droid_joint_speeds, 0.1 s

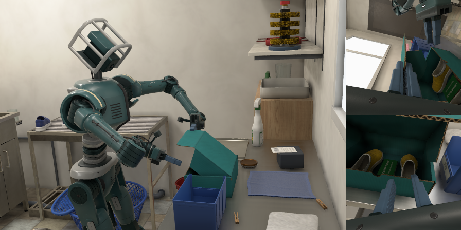R joints 67 29 -113 132 -12 -100 87, 401 -63 1000, 91 9 -41, 22 -93 28, 30. L joints 90 59 -122 102 -158 -50 139, 430 109 1096, 5 -100 0, -1 0 -100, 3. Torso joints 490. Base. Camera 805 -1575 1598, -26 94 -24, 97 25 -6

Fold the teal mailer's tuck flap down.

[0.32, -0.70, 0.36, 0.09, 1.09, -0.39, -0.95, 0.41, -0.35, -0.17, 0.16, -0.33, -0.01, -0.25, -1.56, 0.97, 0.000, 0.000, 0.000, 0.00]
